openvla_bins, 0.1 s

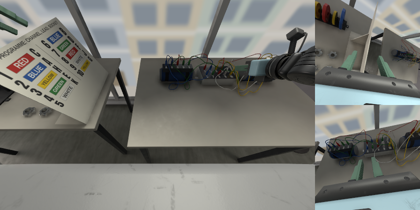R 350 -153 434, -7 -31 95, 100 -7 5, 25. L -513 -287 384, 32 7 94, 93 -22 -30, 60. Base. Head 0 54. Camera 1305, 0 -59 -81

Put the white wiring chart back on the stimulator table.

128 128 128 128 128 128 57 130 132 133 128 128 128 140 128 128 128 128 128
